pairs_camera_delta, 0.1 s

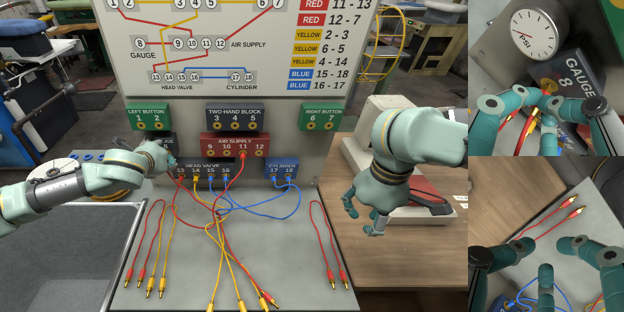R 291 138 506, 13 72 68, -93 32 -17, 27, tips 0 -21 147, 19 10 147, -19 11 147. L -208 -1 682, 4 -12 99, 7 -99 -13, 2, tips 0 -2 138, 9 -8 145, -13 -3 146. Base. Head 0 40. Camera 1533, 0 -76 -65

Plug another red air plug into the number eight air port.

R: position x=+0 y=+0 z=+2 rotation rx=-0.1 ry=-0.1 rz=+0.0 grip=-1 thumb thumb_x=+0 thumb_y=+0 thumb_z=-1 index index_x=+0 index_y=+0 index_z=+0 middle middle_x=-1 middle_y=+1 middle_z=+0 | L: position x=-2 y=-14 z=+9 rotation rx=+0.6 ry=-0.3 rz=-0.2 grip=+21 thumb thumb_x=+0 thumb_y=-10 thumb_z=-8 index index_x=-29 index_y=+19 index_z=-26 middle middle_x=+33 middle_y=+15 middle_z=-27 | base forward=+0 left=+0 turn_left=+0.0
